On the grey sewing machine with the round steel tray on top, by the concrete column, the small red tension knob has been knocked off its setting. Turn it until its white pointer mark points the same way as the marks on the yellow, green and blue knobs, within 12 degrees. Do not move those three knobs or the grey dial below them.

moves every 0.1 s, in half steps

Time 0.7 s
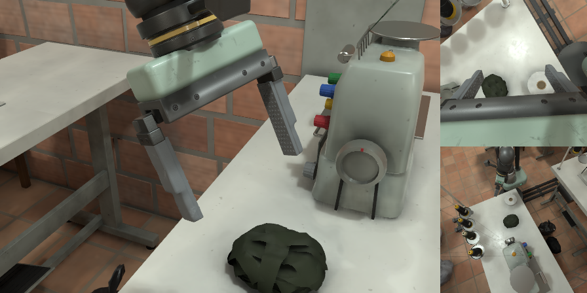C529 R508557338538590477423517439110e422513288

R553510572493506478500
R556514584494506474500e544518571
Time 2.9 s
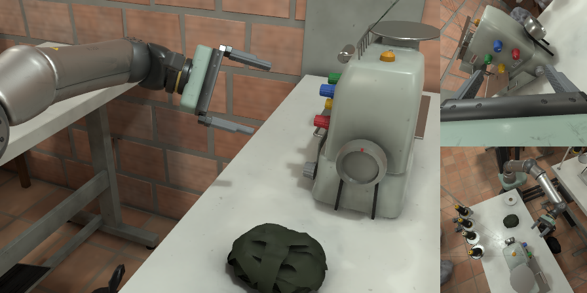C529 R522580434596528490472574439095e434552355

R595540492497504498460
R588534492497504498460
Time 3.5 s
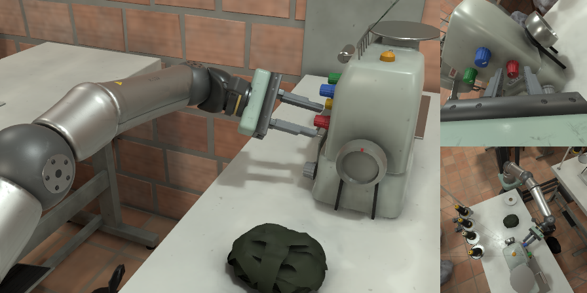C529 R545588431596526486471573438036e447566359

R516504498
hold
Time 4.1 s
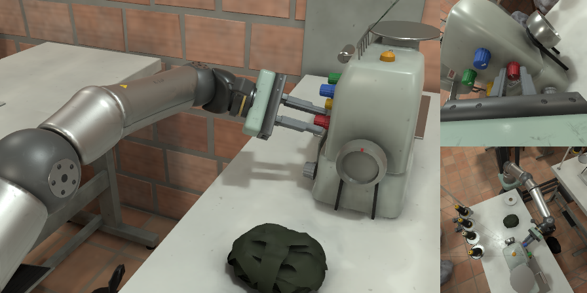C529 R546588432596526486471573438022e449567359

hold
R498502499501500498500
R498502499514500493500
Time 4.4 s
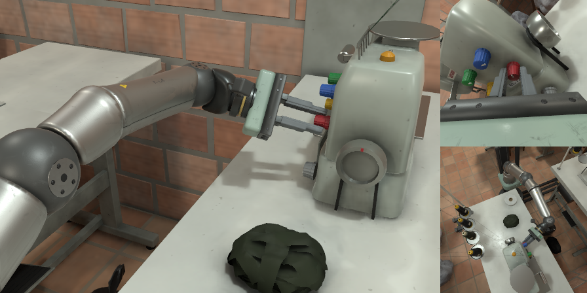C529 R546588432596525487472574439022e449567359

R500500500528500487500
R500500500535500485500
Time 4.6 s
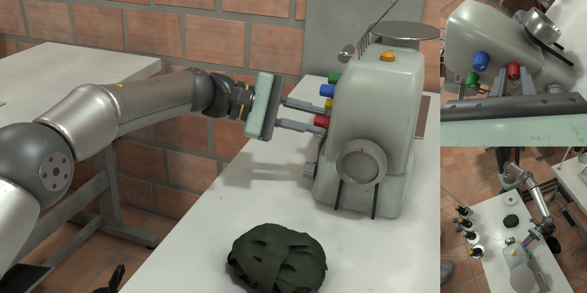C529 R546588432597521489476582449022e447565359

R498500499535500485500
R498500499535500485500
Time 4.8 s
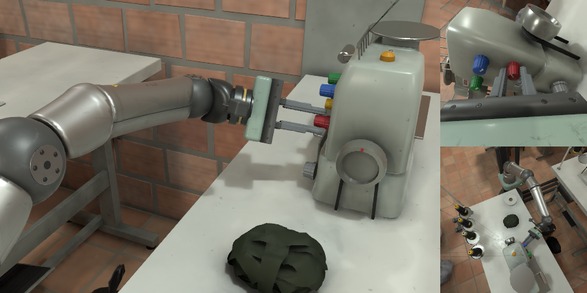C529 R546588432598517492481590460022e445563359

R498500499536500483500
R498500499536500483500
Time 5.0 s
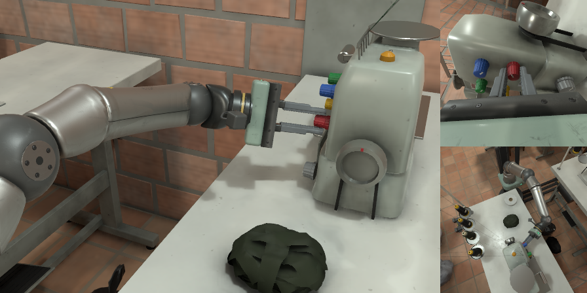C529 R546588432599512494487595472022e444563359

R498500499536500483500
R498502499536500483500
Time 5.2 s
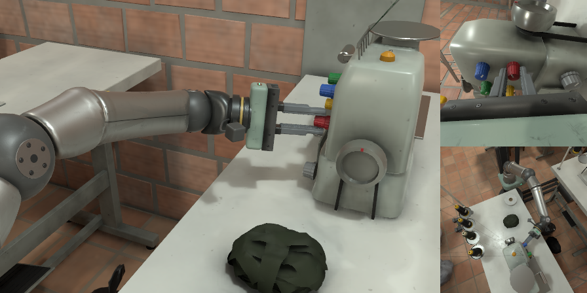C529 R547588432600506495493599485022e442563359

R498502499536500483500e496508507
R498502499535500485500
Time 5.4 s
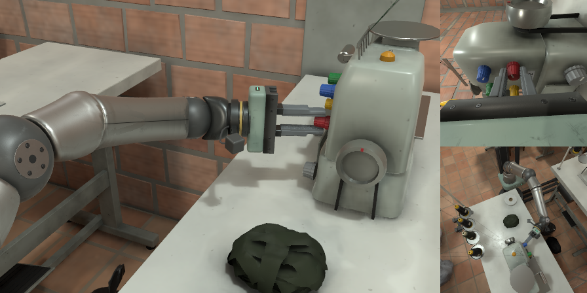C529 R547588432600501496499600498022e442563360

R498502499535500485500
R498502499536500483500
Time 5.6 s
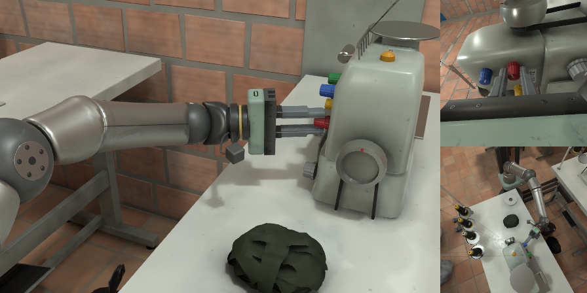C529 R546588432600496496505599511022e441565361

R498502499536502483500
R498502499536502483500
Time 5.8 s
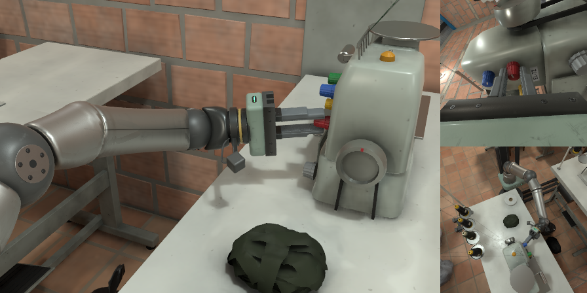C529 R546588432599490494511596524022e440567362

R498502499534502482500
R498502499534502482500
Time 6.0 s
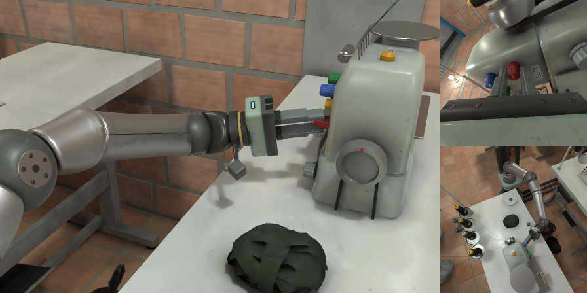C529 R546587432599485493517592536022e440570363

R498502499536500483500
R498502499536500483500
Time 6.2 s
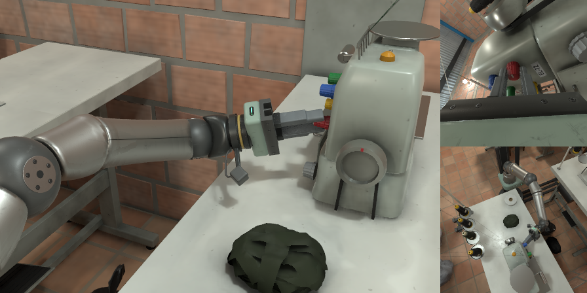C529 R546587432598481491521587545022e441573365

R498502499536502483500
R498502499533502484500
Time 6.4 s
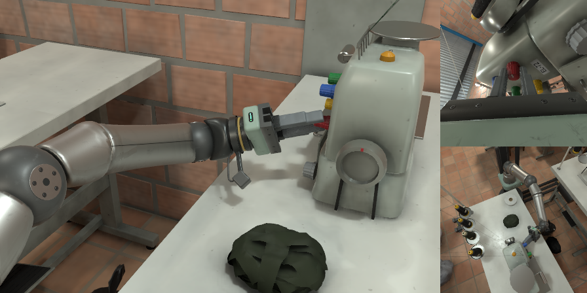C529 R546587432596475488527576558022e441576366

R498502499532502485500
R498502499521502490500
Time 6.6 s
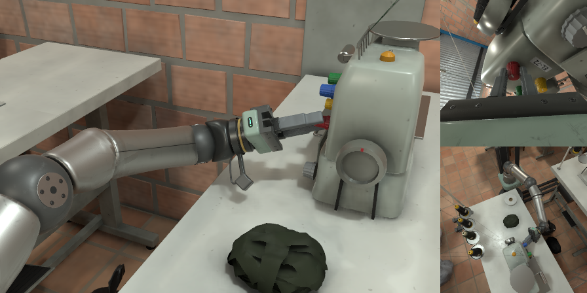C529 R546587431595472485531568566022e442580367

hold
hold
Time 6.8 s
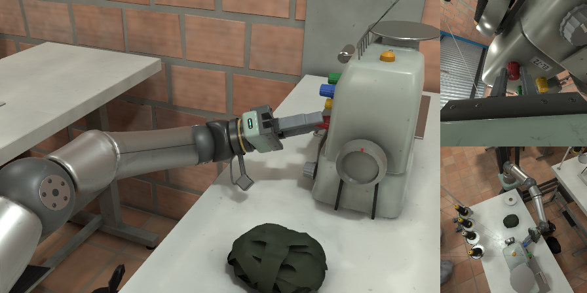C529 R546587431595472485531568567022e443581367

R498504499501502498520
hold
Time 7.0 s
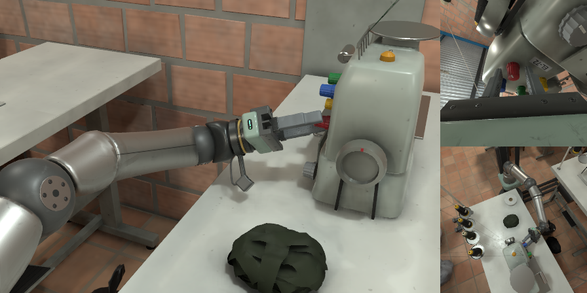C529 R546588431595471484531567567042e443581367

hold
hold
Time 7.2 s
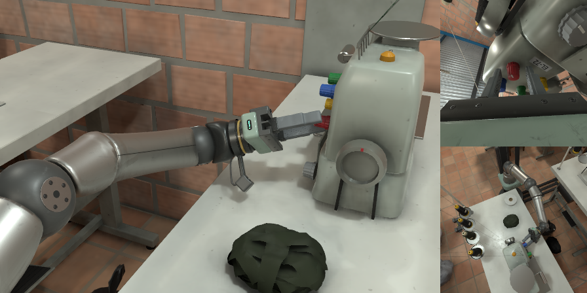C529 R546588431594471484532567567042e443582367

R496500502
R467496509
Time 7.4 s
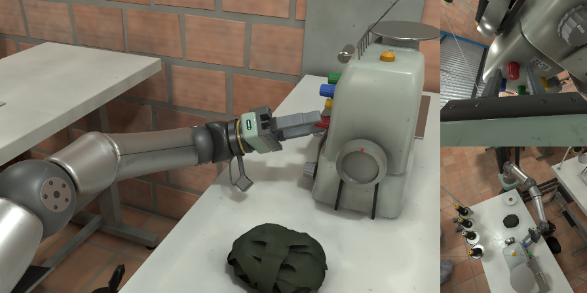C529 R545588432594471484532567567042e443582367

R437492518
R424482519
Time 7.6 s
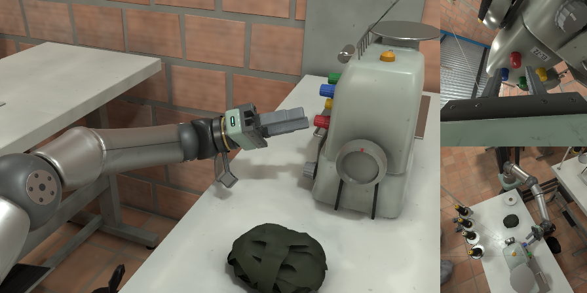C529 R537586434594471484532567567042e439580368

R427472515500500500538
R429460512
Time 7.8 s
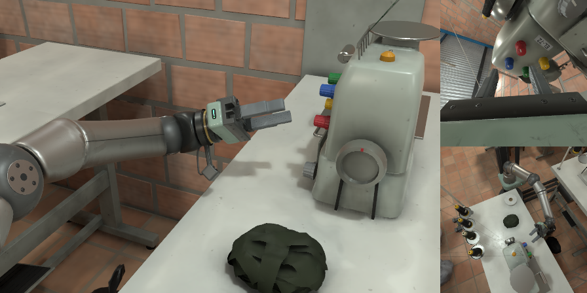C529 R529583436594471484532567567069e433577368

R438456509
R464472502
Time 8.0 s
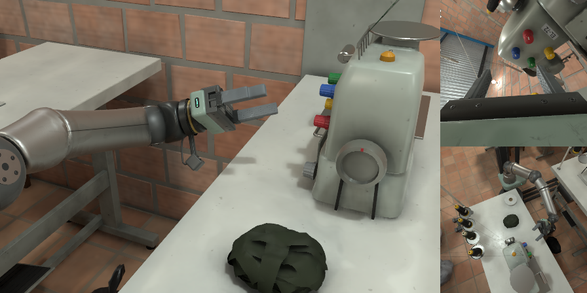C529 R523578436594471484532567567080e429573367

R487492501
R500500500
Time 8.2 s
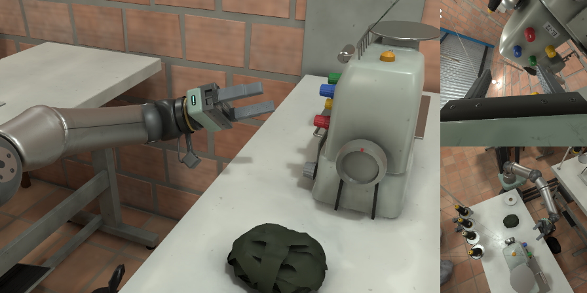C529 R522578436594471484532567567080e428572367

hold
hold
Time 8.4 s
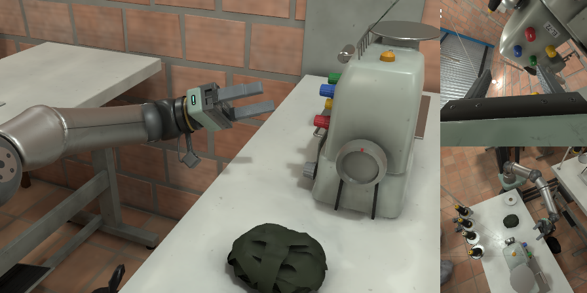C529 R522578436594471484532567567080e428572367

hold
hold
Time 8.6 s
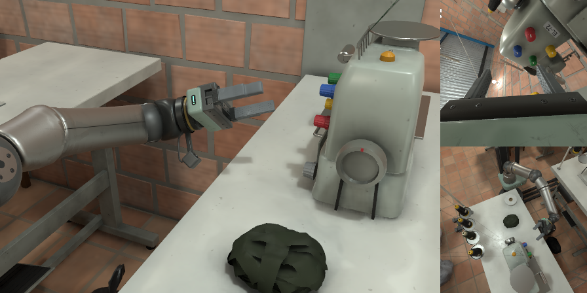C529 R522578436594471484532567567080e428572367

hold
hold
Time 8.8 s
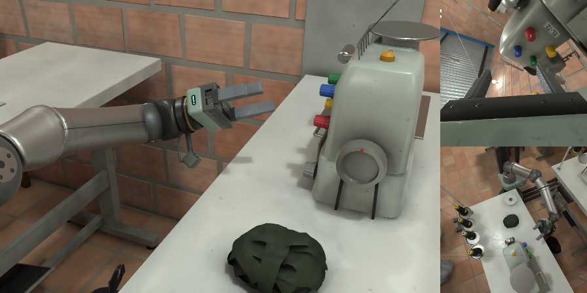C529 R522578436594471484532567567080e428572367

done
